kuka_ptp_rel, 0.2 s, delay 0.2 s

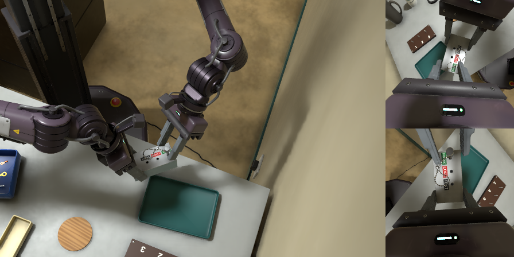R joints 16 27 -55 93 -30 -46 10, 435 1 914, 34 34 -88, 93 -22 28, 60. L joints 5 24 -18 92 -64 -31 -10, 450 78 956, 21 -58 -79, -96 3 -28, 40. Torso joints 945. Base. Camera 757 -169 1898, -30 31 -90, 56 82 10

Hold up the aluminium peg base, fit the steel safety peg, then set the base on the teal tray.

R: PTP_REL {A1 -0.06, A2 -0.17, A3 0.30, A4 -0.29, A5 -0.04, A6 0.18, A7 0.27}
R: GRIP(49.8)
L: PTP_REL {A1 -6.39, A2 3.85, A3 3.60, A4 8.15, A5 -1.53, A6 1.56, A7 2.92}
